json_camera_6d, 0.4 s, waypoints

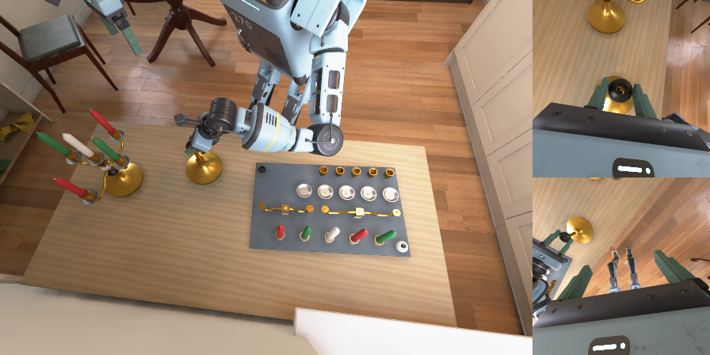R -381 -371 659, 3 42 91, -72 -62 31, 110. L -243 -106 794, -62 26 74, 12 -90 42, 41. Base. Camera 837, -3 -42 -91
{"right": {"position": [-0.381, -0.371, 0.659], "rotation": [-0.693, 0.661, -0.288, -0.721, -0.621, 0.309], "gripper": 0.110}, "left": {"position": [-0.243, -0.106, 0.794], "rotation": [-0.776, -0.351, -0.524, 0.124, -0.900, 0.418], "gripper": 0.041}, "base": [0.000, 0.000, 0.000]}

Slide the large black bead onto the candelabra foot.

{"right": {"position": [-0.381, -0.371, 0.659], "rotation": [-0.692, 0.662, -0.287, -0.721, -0.621, 0.307], "gripper": 0.110}, "left": {"position": [-0.242, -0.082, 0.845], "rotation": [-0.776, -0.351, -0.525, 0.124, -0.900, 0.419], "gripper": 0.036}, "base": [0.000, 0.000, 0.000]}
